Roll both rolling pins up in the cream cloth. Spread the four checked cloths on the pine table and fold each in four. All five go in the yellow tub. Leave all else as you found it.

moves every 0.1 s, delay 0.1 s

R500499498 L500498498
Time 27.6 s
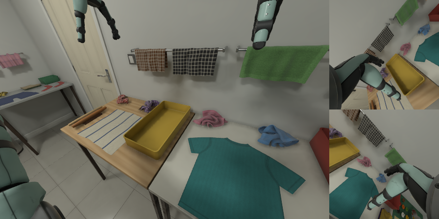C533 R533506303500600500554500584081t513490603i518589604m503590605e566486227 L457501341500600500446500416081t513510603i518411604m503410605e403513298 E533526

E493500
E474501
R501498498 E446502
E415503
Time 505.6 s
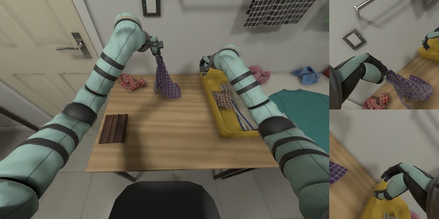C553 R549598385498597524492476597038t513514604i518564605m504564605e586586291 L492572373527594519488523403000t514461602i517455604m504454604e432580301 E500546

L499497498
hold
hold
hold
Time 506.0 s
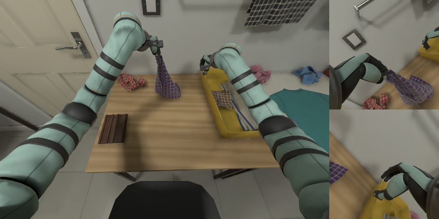C553 R549598385498597523492476597038t513514604i518564605m504564605e586586291 L492572373527594520488523404000t514461602i517455604m504454604e432580301 E500546

hold
hold
hold
R499498498
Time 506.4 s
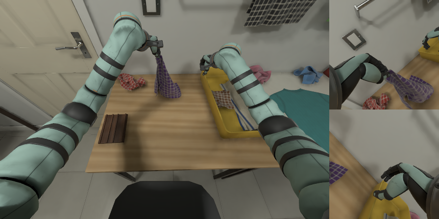C553 R549598385498597523492476597038t513514604i518564605m504564605e585586291 L492572373527594519488523403000t514461602i517455604m504454604e432580301 E500546

hold
hold
hold
hold
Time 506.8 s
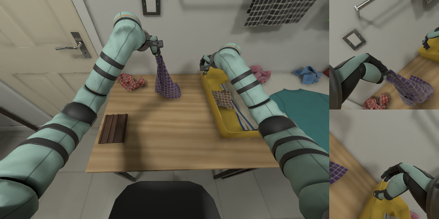C553 R549598385498597524492476597038t513514604i518564605m504564605e586586291 L492572373527594520488523404000t514461602i517455604m504454604e432580301 E500546

hold
hold
hold
hold
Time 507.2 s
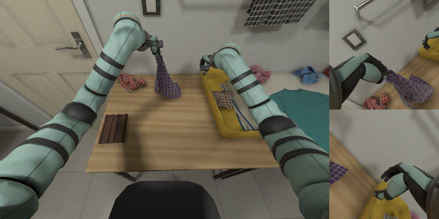C553 R549598385498597523492476597038t513514604i518564605m504564605e586586291 L492572373527594520488523404000t514461602i517455604m504454604e432579301 E500546

hold
hold
hold
hold
